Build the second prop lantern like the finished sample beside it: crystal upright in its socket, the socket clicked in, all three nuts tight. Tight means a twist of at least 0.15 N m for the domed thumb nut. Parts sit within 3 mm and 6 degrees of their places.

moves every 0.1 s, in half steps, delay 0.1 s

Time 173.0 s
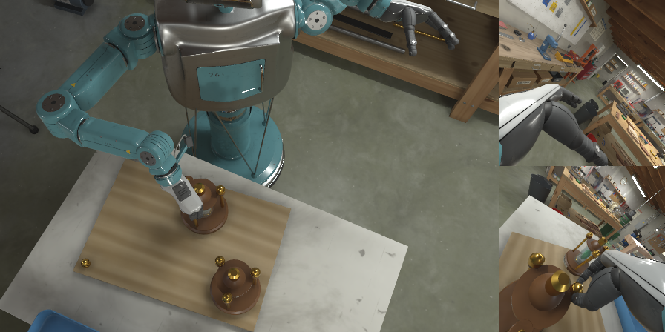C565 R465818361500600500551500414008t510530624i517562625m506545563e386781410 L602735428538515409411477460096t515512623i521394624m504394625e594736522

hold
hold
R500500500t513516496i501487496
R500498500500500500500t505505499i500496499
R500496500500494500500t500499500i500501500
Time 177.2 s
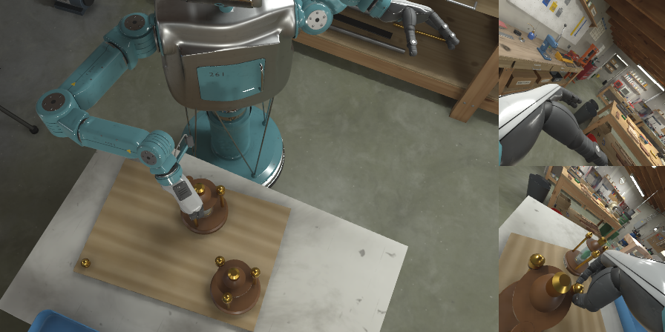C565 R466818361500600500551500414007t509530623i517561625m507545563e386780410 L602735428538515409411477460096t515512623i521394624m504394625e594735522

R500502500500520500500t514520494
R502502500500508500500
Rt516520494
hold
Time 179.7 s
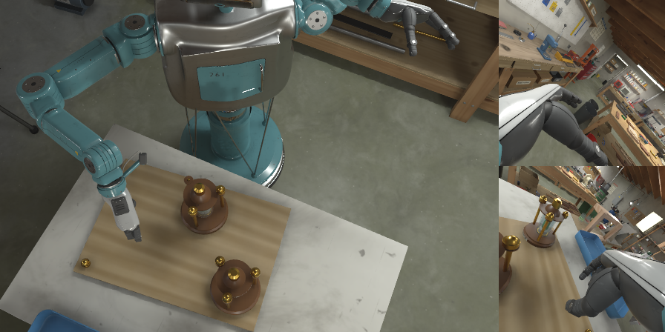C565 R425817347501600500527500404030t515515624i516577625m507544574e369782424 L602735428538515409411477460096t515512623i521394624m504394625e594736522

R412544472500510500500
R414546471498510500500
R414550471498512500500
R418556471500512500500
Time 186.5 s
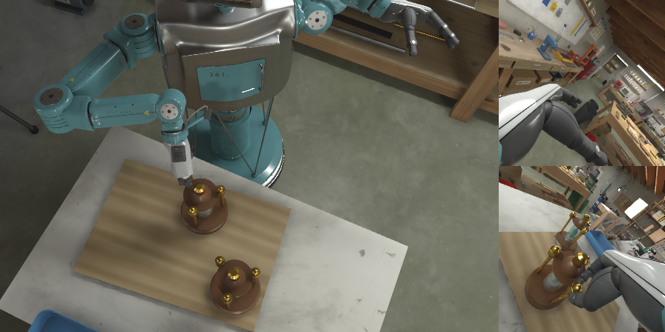C565 R461817384500600500509500400010t516528624i516561625m507545563e385776411 L602735428538515409411477460096t515512623i521394624m504394625e594736522

hold
R502502500500508500500
R502502500500548500500e546482477
R502502502502590500500e583446467
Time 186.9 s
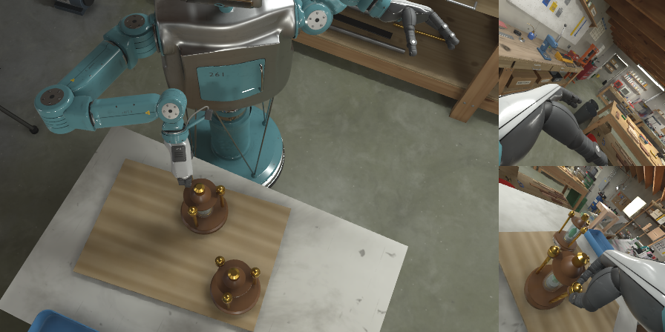C565 R461817384501600500495500400009t515529624i516561625m507545563e389775409 L602735428538515409411477460096t515512623i521394624m504394625e594735522

R502502502502610502500e600416473 Le498500500
R500502502500614502500e603406488 Le506506497
R500500502498614502500t505513497e601406503
R500500500500614502500e600416513
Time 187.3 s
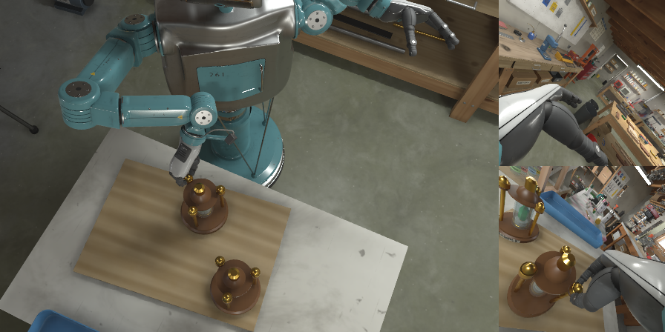C565 R461817384501600500431501428009t514529624i516562625m507545563e404761406 L602735428538515409411477460096t515512623i521394624m504394625e595736522

R500502500500614502500e597426521
R500500500500614502500e587442525
R502500500498604500500e566468517
R502502500500592500500e567466525
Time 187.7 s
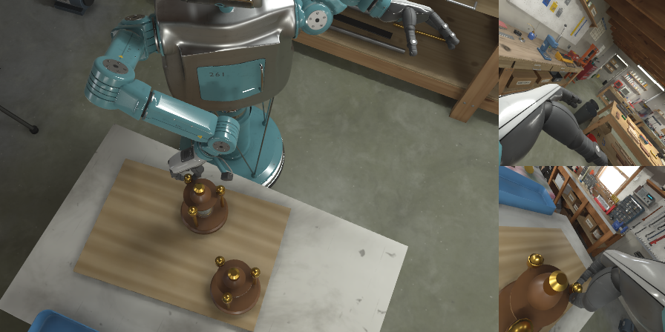C565 R461817384500600500400500510009t515529624i516561625m507545563e427745410 L602735428538515409411477460096t515512623i521394624m504394625e595736522

R500500498500574500500e570458534
R502498496498540500500
hold
hold
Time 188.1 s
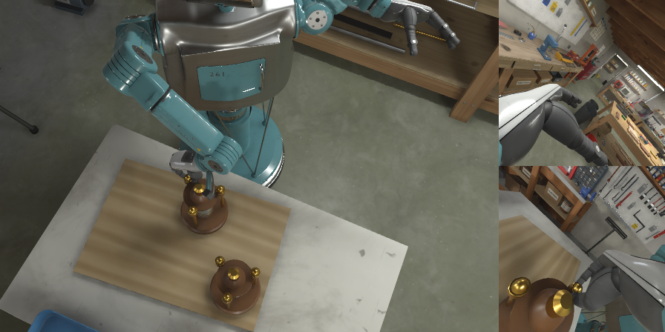C565 R461817384500600500409500542009t515529624i516562626m507545563e436739415 L602735429538515409411477460096t515512623i521394624m504394625e595736522

hold
R500500498t502508498i501492498
Rt500501500i500499500
R500502498500494500500t500499500i500501500
R500502498500480500500t500499500i500501500e490500499
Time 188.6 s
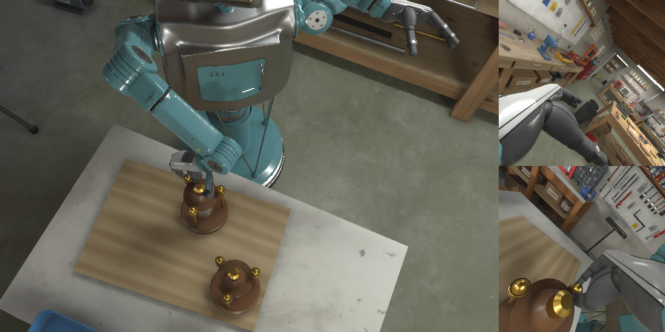C565 R461817384500600500408500540011t514528625i515563626m507545563e436739415 L602735428538515409411477460096t515512623i521394624m504394625e595736522

R498502498500444500500t501498500i500502500e467504494
R498500498500410500500t501497500i500502500e451500495
R500500500500394498500t500496500i500506500m500499503e441498498
R502500500500392498500t500497500i500504500m500500504
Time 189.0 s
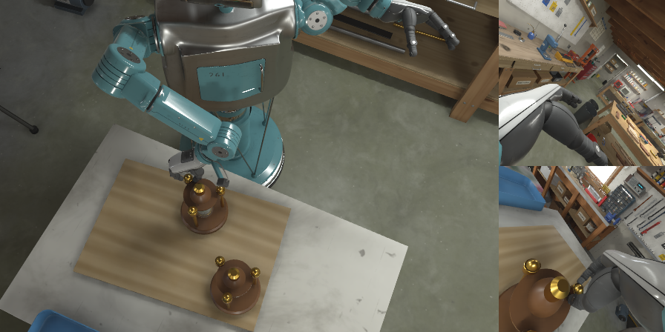C565 R461817384500600500401500484016t515524625i515566626m507545563e427739414 L602735428538515409411477460096t515512623i521394624m504394625e595736522

R502500500500392500500t500499500m499500506
R500498498500392500500t500501500m499500506
R500500500500390500500m500500504
R500500500500390498500m500500502e400510523
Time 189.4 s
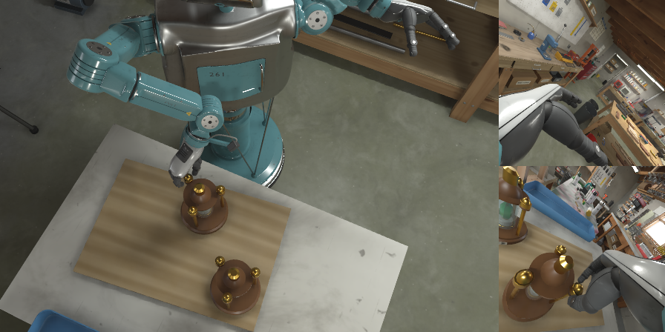C565 R461817384500600500443500418018t515524625i515569626m506544570e410738417 L602735428538515408411477460096t515512623i521394624m504394625e595736522

R500500500500392498500t500501500m500500502e385538519
R500500500500400500500m500500502
R498500498498436500500m500500502
Rm500500502
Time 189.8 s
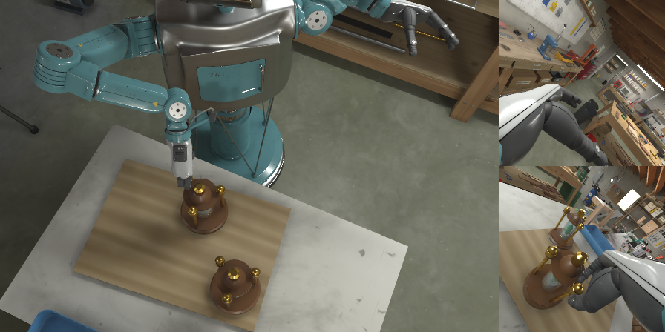C565 R461817384500600500504500400017t515525625i515569626m506544572e393745420 L602735428537515408411477460096t515512623i521394624m504394625e595736522

hold
R502502500502500500500
Rm500500501
hold
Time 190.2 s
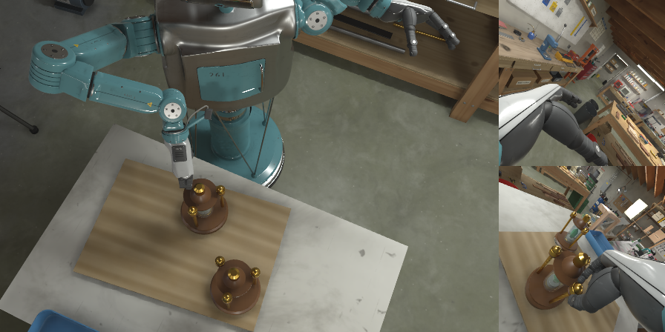C565 R461817384500600500509500400017t515525625i515569626m506544574e390746420 L602735428538515409411477460096t515512623i521394624m504394625e595736522

Rt500503500i500495500
Rt500505500i500493500
Rt500505500i500493500
Rt499500500i501492500
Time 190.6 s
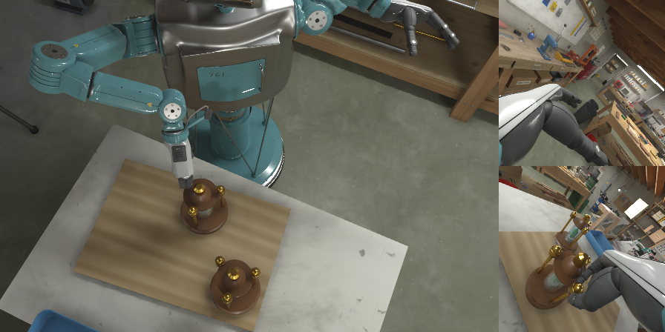C565 R461817384500600500509500400012t515527625i515564626m506544574e390746420 L602735428538515409411477460096t515512623i521394624m504394625e595736522

Rt500503499i501495498
Rt500509498i501490497m500500498
Rt501514496i502487495m500500497
Rt501515496i502486495m500500497
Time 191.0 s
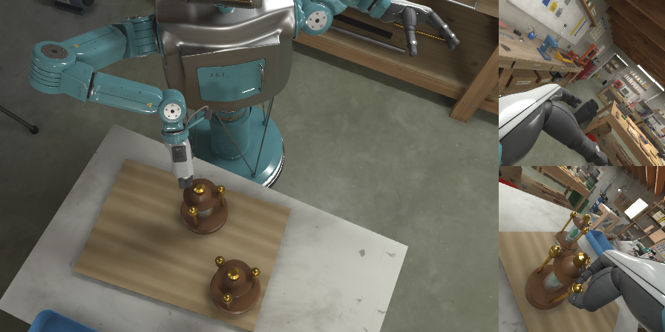C565 R461817384500600500509500400010t515528624i516562626m506544573e390746420 L602735428538515409411477460096t515512623i521394624m504394625e595736522

R498500500500508500500m500500497
R498500500500548500500i502486495m500500497
R500500500500590500500m500500497
R500498500500610500500m500500497e608470472
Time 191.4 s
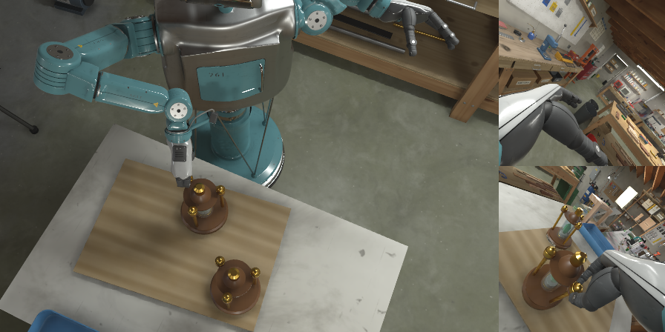C565 R461818384500600500486500401009t515528624i516562626m507544569e394745419 L602735428538515409411477460096t515512623i521394624m504394625e595736522

R500498500500612500500
R498500500500612502500i502486496m500500497e597490481
R500498500500614502500
R500498500500614502500t502514496m500500497
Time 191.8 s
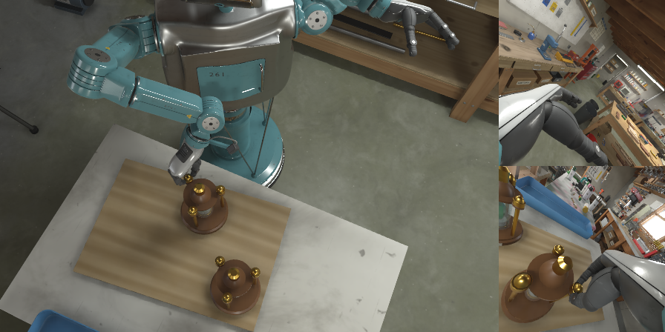C565 R461818384500600500417501444010t515528624i516562626m507544566e415741414 L602735428538515409411477460096t515512623i521394624m504394625e595736522

R500500500498610500500
R500500500498600500500e541514489
R500500502500590502500m500501498e560480515
R500500500500572500500e570460532
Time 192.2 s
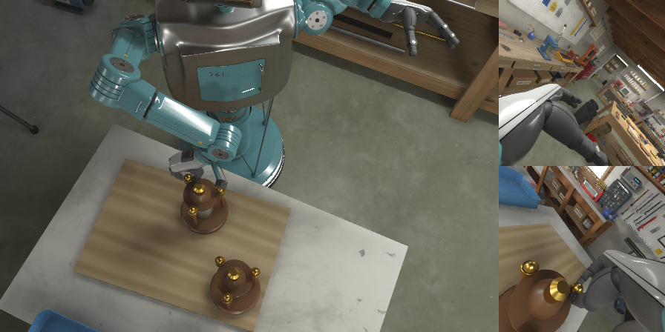C565 R461818384500600500402500518010t515528624i516562626m507544564e427744410 L602735428538515409411477460096t515512623i521394624m504394625e595736522

R502498498498540498500
R500498498e515492508
hold
hold
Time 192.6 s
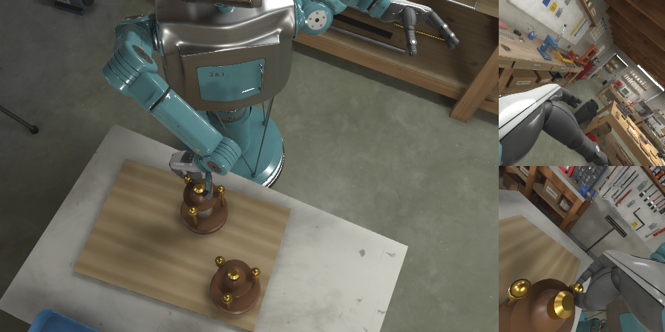C565 R461818384500600500410500543010t515529624i516562626m507545562e436739415 L602735428538515409411477460096t515512623i521394624m504394625e595736522

Rt502508498i501491497
R500500500500496500500t500501500i500498500
R500500500500490500500t500499500i500501500
R500500500502478500500t500498500i500501500e487502495
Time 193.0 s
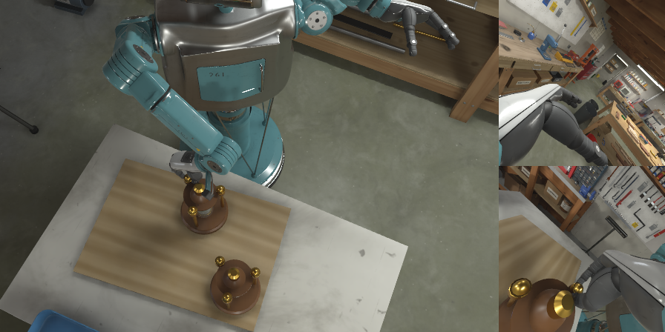C565 R461818384500600500409500541011t514528624i515563626m507545562e436739415 L602735428538515409411477460096t515512623i521394624m504394625e595736522

R500500500502444500500t500498500i500501500e464510488
R498500498500410500500t500497500i500502500e451502493
R500500498500394500500t500496500i500506499m500499503e441498498
R502498500500392500500t501498500i500505499m500500504
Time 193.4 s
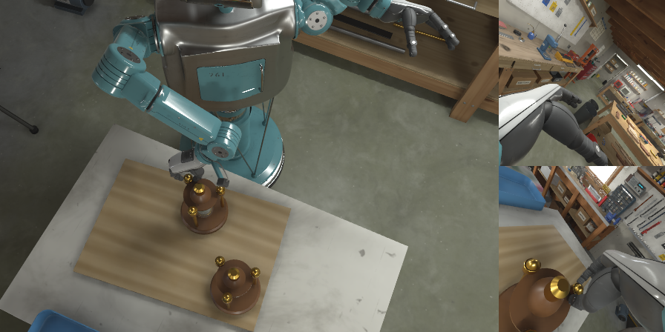C565 R461817384500600500401500484016t514524624i515566626m507545563e427739414 L602735428538515409411477460096t515512623i521394624m504394625e595736522

R502500500500392498500m500499508
R500500498500392498500t501501500i500501500m500498508
R500500500500392500500t500501500m500499507e412498520
R500500500500390500500i500499500m500500502
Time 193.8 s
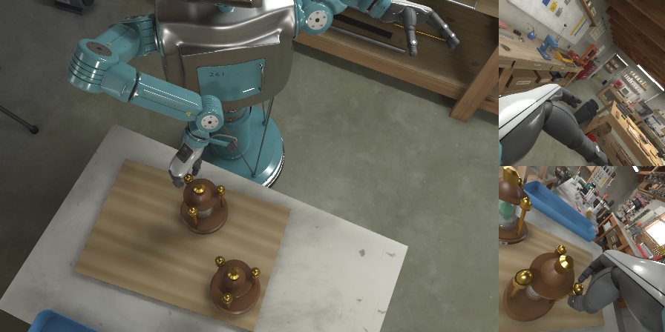C565 R461818384500600500435500424017t515524624i515570625m507543571e415738416 L602735428538515409411477460096t515512623i521394624m504394625e595736522

R500500500500390500500m499501502e381544513
R500500500500398498500
R498500498500438498500
R500500498500478500500m500500501
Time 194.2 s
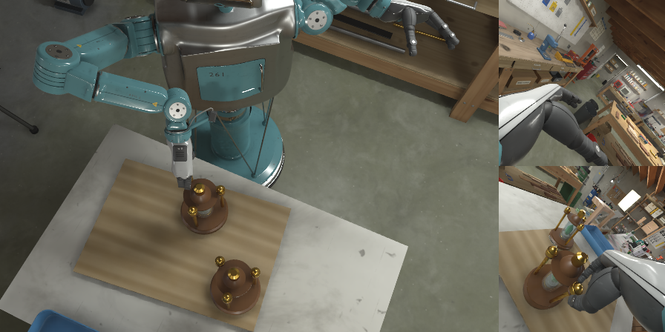C565 R461817384500600500505500400017t515524624i515569625m506544574e393745419 L602735428537515408411477460096t515512623i521394624m504394625e595736522

hold
hold
hold
hold
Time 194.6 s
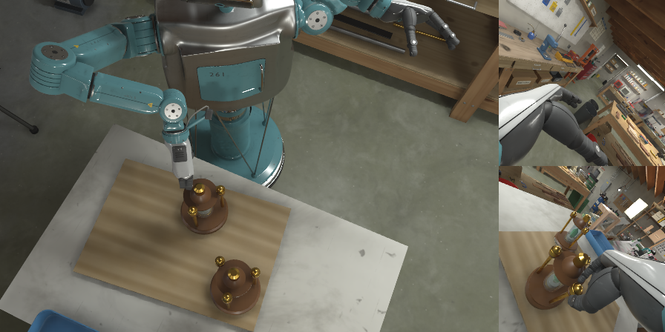C565 R461817384500600500509500400017t515524624i515569625m506543574e390747420 L602735428538515409411477460096t515512623i521394624m504394625e595736522

hold
R498502500
hold
hold
hold
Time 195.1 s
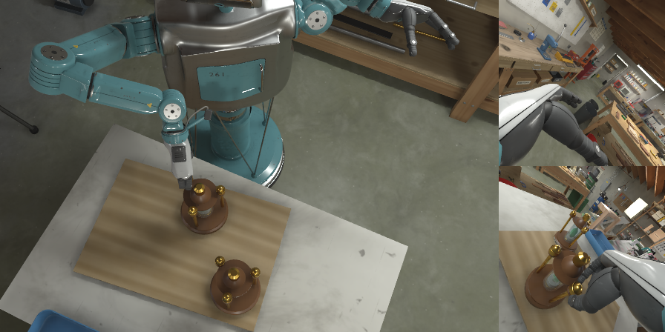C565 R461818384500600500508500400017t515524624i515569625m506543574e390747420 L602735428538515409411477460096t515512623i521394624m504394625e595736522

Rt500503500i500497500
Rt500505500i500495500
hold
Rt500499500i500495500
Rt500499500i500495500
Rt500502500i500499500
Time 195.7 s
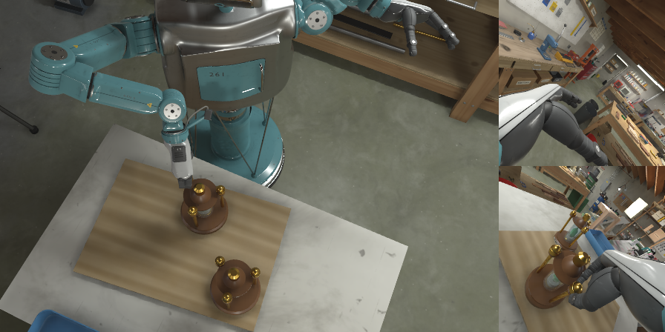C565 R461818384500600500508500400013t515526625i516564626m506544574e390747420 L602735428538515409411477460096t515512623i521394624m504394625e595736522

Rt500507498i500495498m500500499
Rt501509498i501493498m500500497
R500500500500508500500t501507498i501495498
R500500500500546500500t500507499i501494499m500500497
R500500500500588500500m500500497e588466476
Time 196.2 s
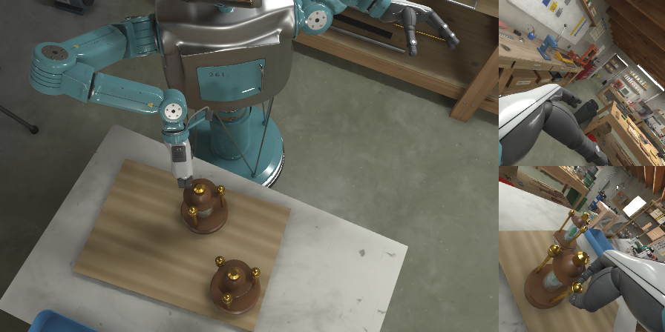C565 R461818384500600500502500400010t515528624i516563625m506544572e390747420 L602735428538515409411477460096t515512623i521394624m504394625e595736522

R502498500500608500500t501508498i501493498m500500497
R500498500498614500500t503509498i501492498m500500497e606478478
R500500500500614500500t504511498i501491497m500500497
R500500500500614502500t504512497i501490497m500500497
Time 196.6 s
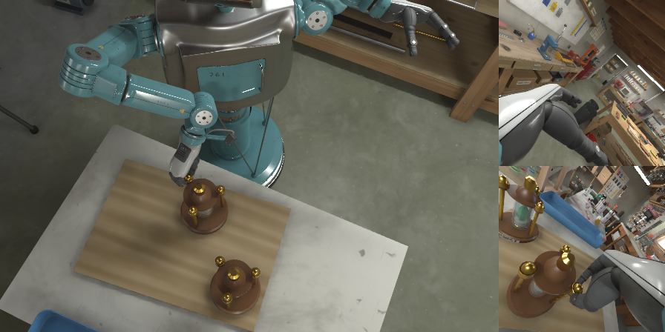C565 R461818384501600500431500428010t514528624i516562625m506544568e410741415 L602735428538515409411477460096t515512623i521394624m504394625e595736522

R500500500500614502500t503514497i501489497m500500497e570516480
R500500500500612502500t504514496i502489496m500500497
R500500500500604500500e545512491
R500500500500594502500m500501498e562478517
